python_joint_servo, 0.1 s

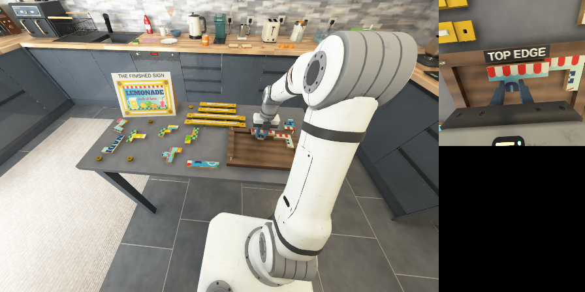R joints -4 21 110 0 49 0, 540 32 57, -1 0 -100, 6 -100 0, 28. Torso joints 448. Base. Head 9 50. Camera 0 162 594, 63 10 -77, 15 -99 0
arm.servo_j([-0.065, 0.370, 1.926, 0.002, 0.851, 0.002])
arm.gripper.move(0.028)
torso.move(0.448)
base.move(0.000, 0.000, 0.000)
head.move(0.154, 0.880)

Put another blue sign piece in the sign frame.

arm.servo_j([-0.067, 0.374, 1.930, 0.000, 0.840, 0.003])
arm.gripper.move(0.000)
